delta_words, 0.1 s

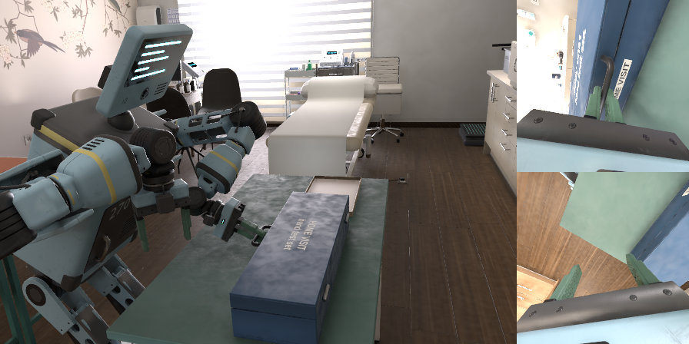R -225 425 853, 0 100 0, 89 0 46, 81. L -32 558 1106, 86 44 -27, -42 90 13, 10. Base. Camera 654, -2 32 95, 100 7 0

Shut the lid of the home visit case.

R right 0 tipaway 0 L right 1 down 6 away 2 tipaway 1 tipright 1 close 3 B500500500
